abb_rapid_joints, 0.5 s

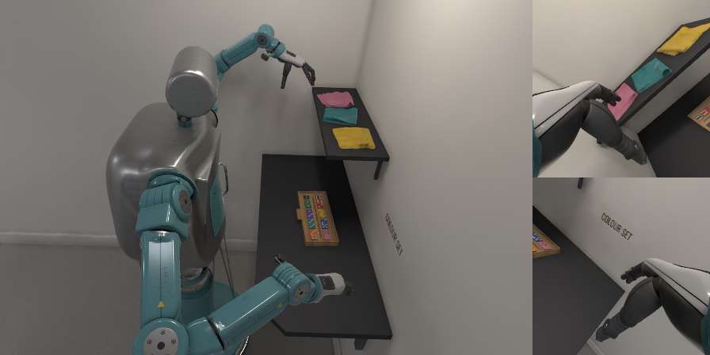R joints 26 74 -30 122 62 -45 32, 463 -289 177, 8 24 -97, 96 25 14, 96, tips 15 -12 123, 21 104 125, 4 107 126. L joints 81 99 -37 111 96 -77 14, 403 472 455, 18 -1 -98, -98 4 -18, 96, tips 15 12 123, 21 -106 124, 4 -107 125. Torso joints 319. Base. Camera 293 -792 961, 0 79 -61, 100 2 3
T_ROB_R: MoveAbsJ [26.2,74.5,-29.7,122.1,61.6,-44.6,32.2], vmax, fine, tool0;
T_ROB_R: g_MoveTo 96.0;
T_ROB_R: Set_thumb [15.0,-12.0,122.8];
T_ROB_R: Set_index [21.3,104.3,124.7];
T_ROB_R: Set_middle [4.4,106.6,125.5];
T_ROB_L: MoveAbsJ [80.8,98.6,-37.0,111.0,95.5,-77.3,14.3], vmax, fine, tool0;
T_ROB_L: g_MoveTo 96.0;
T_ROB_L: Set_thumb [14.8,12.5,122.9];
T_ROB_L: Set_index [21.0,-106.1,124.1];
T_ROB_L: Set_middle [3.6,-106.6,125.2];
Set_torso [318.6];
Set_base [0.0,0.0,0.0];

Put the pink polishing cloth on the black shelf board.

Stop;
